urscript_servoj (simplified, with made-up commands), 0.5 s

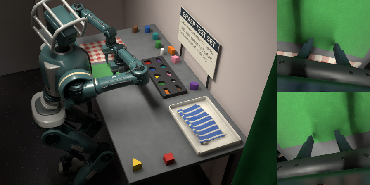R joints 96 10 -96 107 95 -83 11, 341 36 32, -1 0 -100, 100 -8 -1, 57. L joints 107 62 -110 130 93 -81 -27, 345 231 31, 0 0 -100, -100 5 0, 55. Torso joints 267. Base. Camera -82 -1429 1247, 26 71 -66, 94 -34 0
right: servoj([1.6752, 0.1751, -1.6740, 1.8733, 1.6509, -1.4552, 0.1950])
right: rq_move(123)
left: servoj([1.8662, 1.0829, -1.9143, 2.2652, 1.6251, -1.4213, -0.4689])
left: rq_move(128)
set_torso([0.267])
set_base([0.000, 0.000, 0.0000])

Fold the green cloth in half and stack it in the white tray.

right: servoj([1.6507, 0.1745, -1.6970, 1.8737, 1.6183, -1.4355, 0.1974])
left: servoj([1.8320, 1.0822, -1.9309, 2.2685, 1.5810, -1.3935, -0.4592])
set_base([0.000, 0.000, -0.0001])
